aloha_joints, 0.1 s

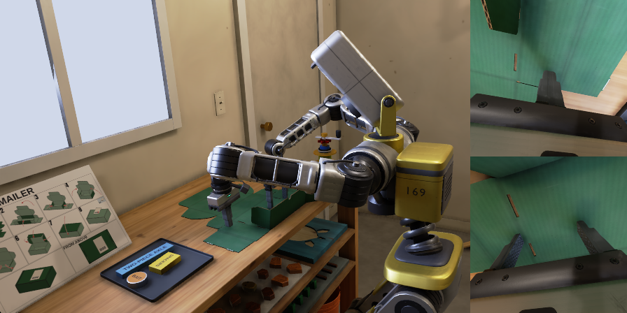R joints 107 26 -122 94 -76 65 -117, 463 -117 15, 1 0 -100, 4 100 0, 93. L joints 105 28 -120 82 -68 68 -136, 505 139 28, -2 -8 -100, 3 100 -8, 0. Torso joints 342. Base. Camera -277 1074 622, 59 -76 -29, -80 -59 -10
[1.831, 0.484, -2.086, 1.433, -1.194, 1.189, -2.367, 0.00, 1.869, 0.456, -2.128, 1.643, -1.319, 1.139, -2.040, 0.84, 0.342, 0.000, 0.000, 0.000]

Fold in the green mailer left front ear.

[1.784, 0.385, -2.090, 1.144, -1.175, 1.266, -2.534, 0.00, 1.835, 0.450, -2.144, 1.633, -1.338, 1.109, -2.054, 0.85, 0.342, 0.000, 0.000, 0.000]
